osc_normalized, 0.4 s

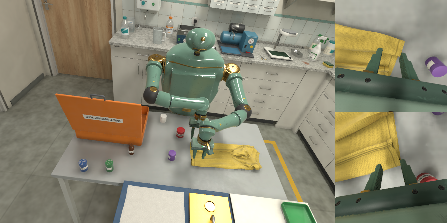R 428 50 71, 29 0 -96, 4 -100 2, 40. L 565 56 64, -1 -1 -100, 6 -100 1, 39. Base. Camera 1325 -172 941, -79 3 -62, -5 99 11

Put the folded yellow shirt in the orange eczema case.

[0.035, 0.028, -0.206, 0.000, 0.000, 0.000, 0.27, -0.006, -0.030, -0.189, 0.000, 0.000, 0.000, 0.28, 0.000, 0.000, 0.000]
